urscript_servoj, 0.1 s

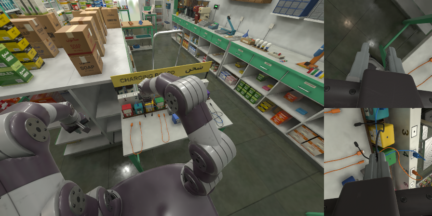R joints -17 10 29 85 -19 27 -58, 556 -68 269, 52 1 -85, 85 1 52, 2. L joints 15 0 36 93 -11 34 27, 460 323 233, 26 18 -95, 56 -83 -1, 31. Torso joints 701. Base. Camera 18 -22 775, 64 -19 -74, -29 -96 0
servoj([-0.3038, 0.1679, 0.5083, 1.4883, -0.3337, 0.4705, -1.0199]) # right
rq_move(249) # right
servoj([0.2652, 0.0011, 0.6304, 1.6249, -0.1959, 0.5897, 0.4716]) # left
rq_move(171) # left
set_torso([0.701])
set_base([0.000, 0.000, 0.0000])

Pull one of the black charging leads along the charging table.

servoj([-0.3225, 0.1022, 0.5469, 1.5830, -0.3312, 0.4597, -0.9967]) # right
rq_move(255) # right
set_base([0.000, 0.000, -0.0001])
